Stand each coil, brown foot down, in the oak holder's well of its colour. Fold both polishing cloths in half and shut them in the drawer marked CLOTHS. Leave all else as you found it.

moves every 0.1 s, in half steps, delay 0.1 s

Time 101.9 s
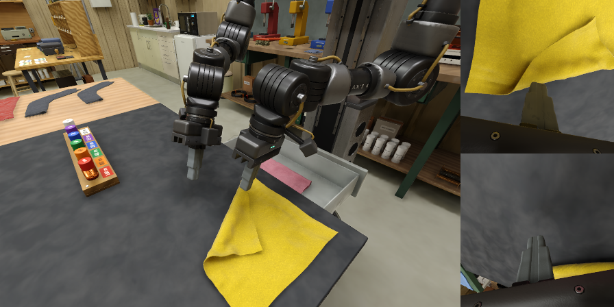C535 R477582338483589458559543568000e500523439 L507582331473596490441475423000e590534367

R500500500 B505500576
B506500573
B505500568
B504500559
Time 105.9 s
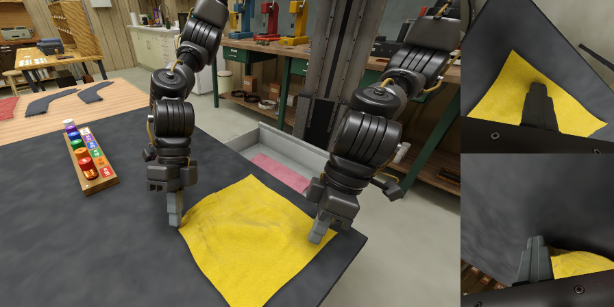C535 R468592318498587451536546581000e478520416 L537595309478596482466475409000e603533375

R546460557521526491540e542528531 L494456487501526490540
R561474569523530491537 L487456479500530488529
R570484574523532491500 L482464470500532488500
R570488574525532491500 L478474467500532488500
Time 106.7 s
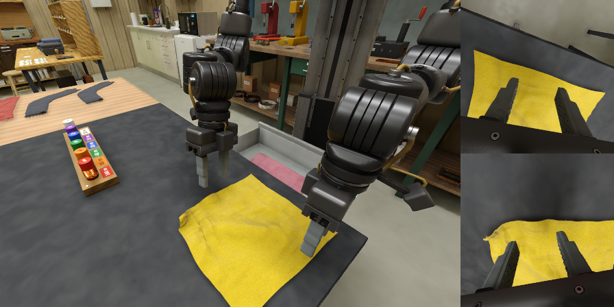C535 R488583341495598479569518570050e499530425 L532583301487599490432484429049e598530359

R521498523513516494500
R509500511 L495498495500508498500
L500500500
hold
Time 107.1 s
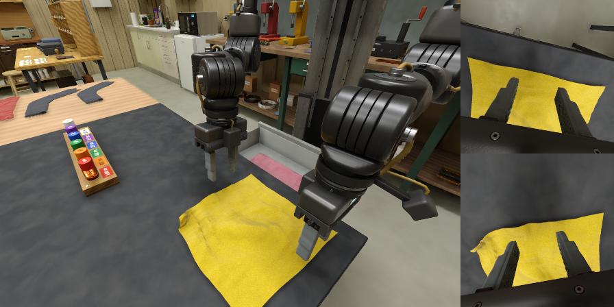C535 R492582345497599487576511564050e507531425 L531583299490599491424486436049e595529355

hold
R496512486504500499500 L490514499504500498500
R493526475510500499500 L475526497507500493500
R489538465514502496500 L463538495509500489500
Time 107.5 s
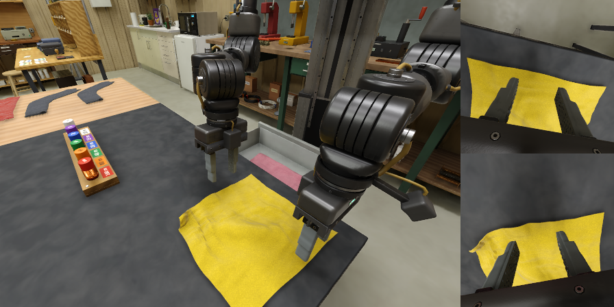C535 R492584344497599488576510564050e507531424 L530584299490599492424488436049e595528354

R490544467514502496500 L463544495511500489500
R490546473514502496500 L471548496511500489500
R494546483512500498500 L484546500509500491500
R499540492508500499500 L492540501
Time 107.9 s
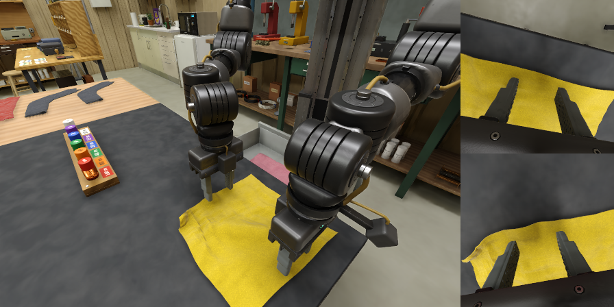C535 R490591338499600496577503564050e500526414 L524591298497600498424497435049e585523348

R500532498 L498530502
R500518500 L500518500500500500500
hold
hold
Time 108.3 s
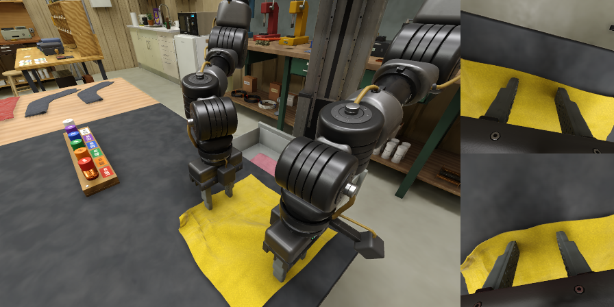C535 R490597337500600500577500564050e497523409 L523597298500600500424500435049e581520345

R500504500
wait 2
R500506500 L500506500
R500506500500500500493 L500506500500500500494
hold
R500506500500500500490 L500506500500500500490
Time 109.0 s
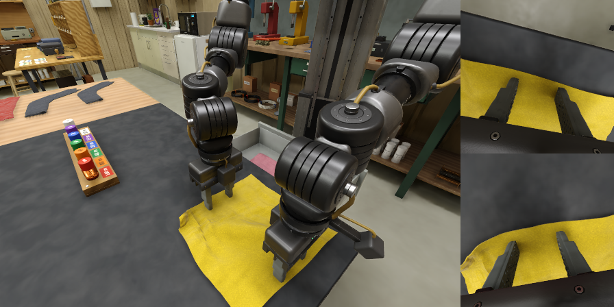C535 R490597337500600500577500564050e497523409 L523597298500600500424500435049e581520345

hold
R500506500500500500494 L500508500502500500495
hold
R498508500500500500496 L500506500500500500495
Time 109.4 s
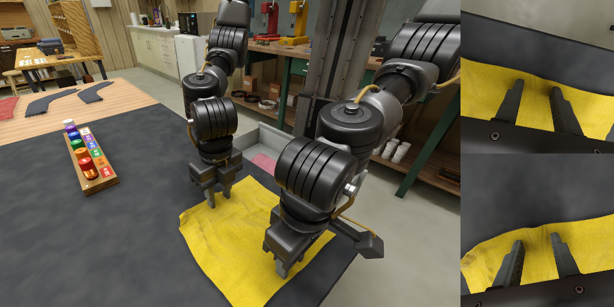C535 R490597337500600500577500564035e497523409 L523597298500600500424500435035e580520345

hold
R498506500500500500494 L500508502500500500495
L500508500
R500506500500500500496 L500508500502500500496
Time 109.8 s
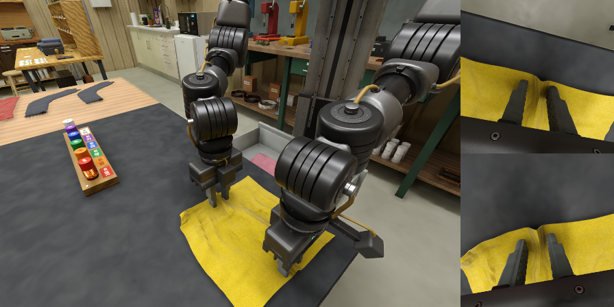C535 R490597337500600500577500564026e497523409 L523597298500600500424500435026e581520345

hold
R500508500500500500494 L500506500500500500494
hold
R500506500500500500496 L500508500500500500496
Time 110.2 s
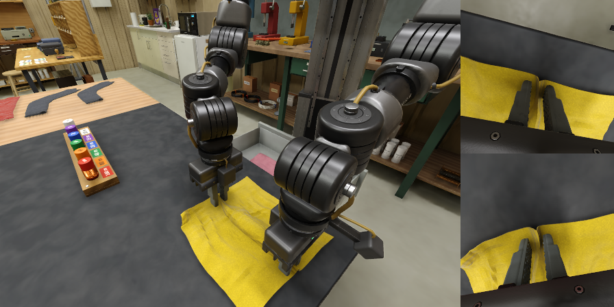C535 R490597337500600500577500564017e497523409 L523597298500600500424500435017e580520345

hold
R498506500500498500493 L500508500502500500493
R498508500500498500493 L500506500500500500493
R498508500500500500495 L502506500500500500495
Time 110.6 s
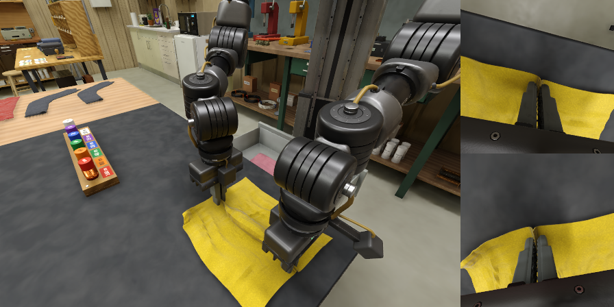C535 R490597337500600500576500565003e497523409 L523597298500600500424500435004e580520345

L502508500
R498506500
hold
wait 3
Re513508510
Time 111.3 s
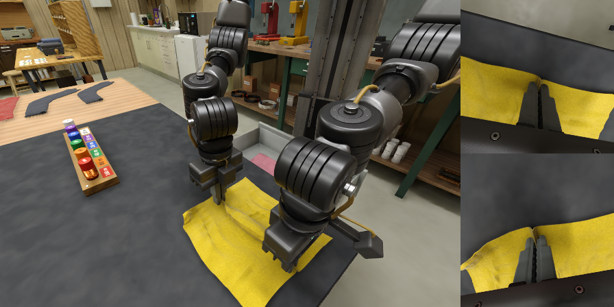C535 R490597337500600500577500564002e497523409 L523597298500600500424499435002e580520345

Re524512513
Re528512515
Re524508511
R498500502 L502502502
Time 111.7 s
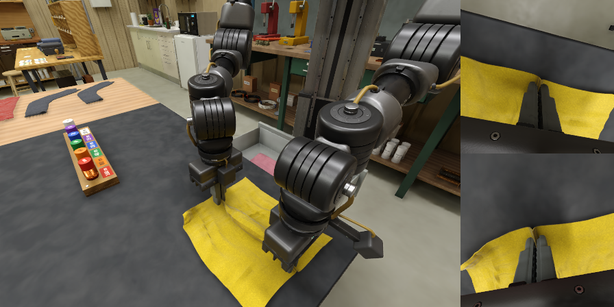C535 R490597337500600500576500564002e500525410 L523597298500600500424499435002e580520345

R501484506498500500500 L503486506500500502500
R501460510494500501500 L503462510499500504500
R504432514490500501500 L502434514495500507500
R506412517486500504500 L505414520493500507500
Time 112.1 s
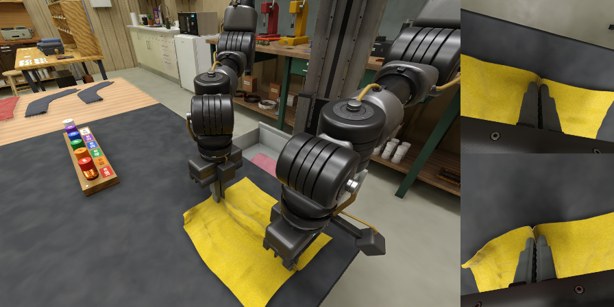C535 R490596337500600499577501564002e503527414 L523596298499600500424499435002e583522347

R507402519482500504500 L505404522491502511500
R507400521478500505500 L503402524490502515500
R508404529474500505500 L504406530488500518500
R512418547474500505500e542520575 L508418547488500518500
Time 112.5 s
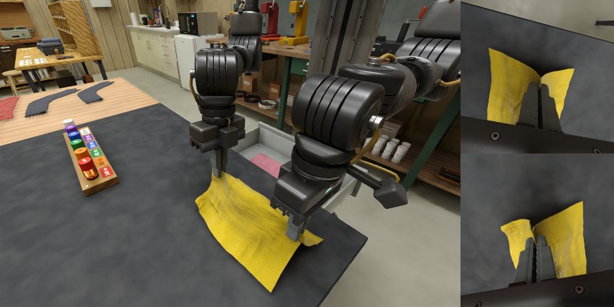C535 R491577341497599487576510564002e510530422 L524577302491599494424489436002e590526353

R517440570476502503500 L515440569488500518500
R521466588484500502500 L519464588492502517500
R525486598 L523486598498502512500
R525500602 L523498602501502508500
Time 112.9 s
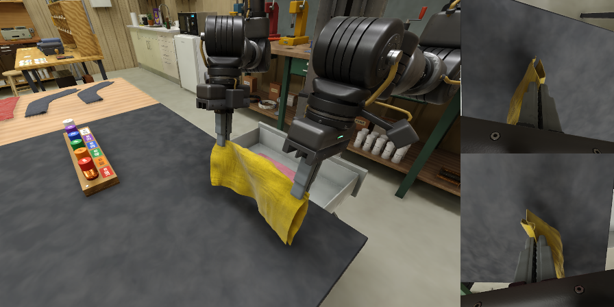C535 R494565353495596473576521561002e519534438 L526565313480597487426476437002e601531361

R524506604 L523504600503502506500
R523506602502502500500 L523506600505502505500e559510533
R525506604506502497500 L525506602506502503500
R525506604508500497500 L525506604506502503500
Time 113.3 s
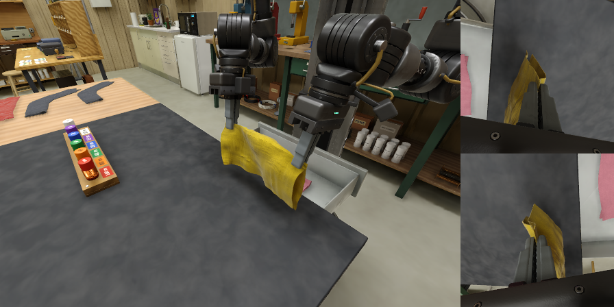C535 R499565372495596472576522561002e528534456 L531565332475596488426474438002e613534369

R525506602508500497500 L525504602508502501500
R522504592508500499500 L524504592508502501500
R518504580508500499500 L520504578508500501500
R514504561508500499500 L516504558
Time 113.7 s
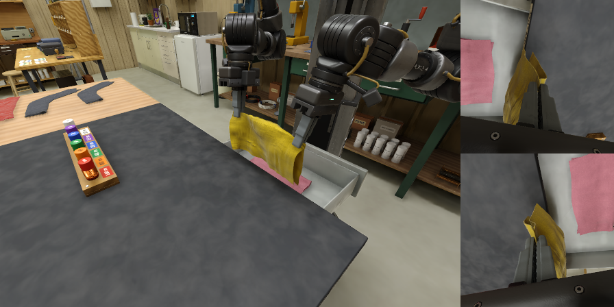C535 R504565391496597477577518562002e537530472 L536566351474596493426476438002e622535372

R508504533 L506502531
hold
R500500498
hold
